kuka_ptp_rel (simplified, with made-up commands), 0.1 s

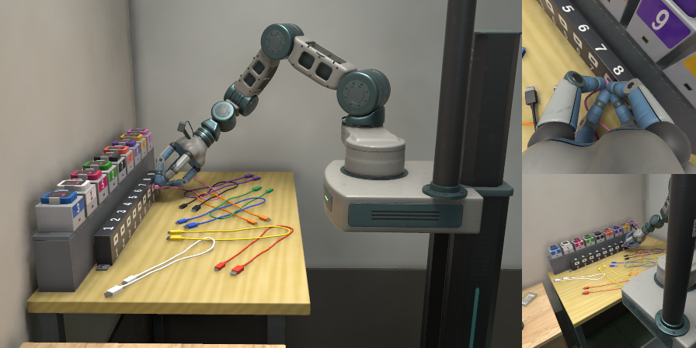R joints 87 -60 55 96 -47 2 63, 606 -167 53, 61 50 -61, 37 -86 -34, 11, tips 0 -19 156, 7 0 157, 0 10 159, -7 0 156. Torso joints 589. Base. Camera 267 1257 479, 5 -96 -27, -100 -5 0

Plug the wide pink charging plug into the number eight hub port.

PTP_REL {A1 0.13, A2 -0.26, A3 -0.42, A4 0.40, A5 0.40, A6 0.09, A7 -0.25}
GRIP(0.0)
SET_thumb({thumb_x 0.0, thumb_y -9.0, thumb_z 5.0})
SET_index({index_x 18.0, index_y 0.0, index_z 10.5})
SET_middle({middle_x 0.0, middle_y 19.0, middle_z 10.5})
SET_ring({ring_x -17.5, ring_y 0.0, ring_z 10.0})
